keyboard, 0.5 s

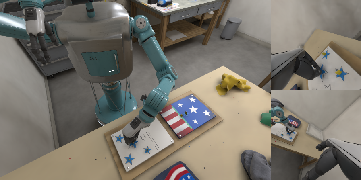R -319 261 432, 0 100 0, 12 0 -99, 96, tips 15 -12 123, 21 106 124, 4 106 125. L -27 569 210, 0 98 -20, 84 11 52, 0, tips 16 -38 124, 17 -51 125, 7 -44 67. Camera 615, -2 75 66, 100 2 0

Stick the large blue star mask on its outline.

L> f7 index 0 -1 1 middle 0 0 2
